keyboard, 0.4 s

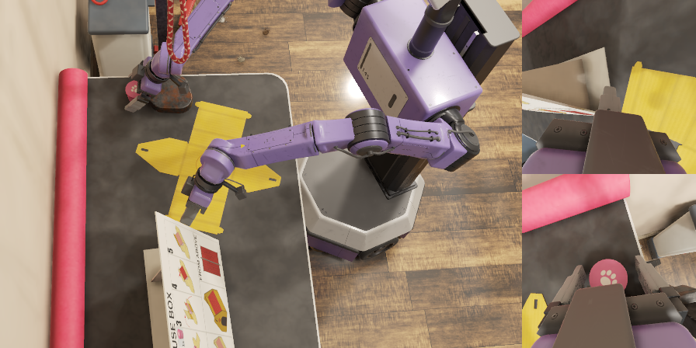R -191 1630 966, -53 85 0, 2 1 100, 92. L -24 1567 574, -35 84 -42, 18 50 85, 0. Base. Camera 1654, 9 91 41, 99 -10 0

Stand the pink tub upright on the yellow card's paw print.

R> x39
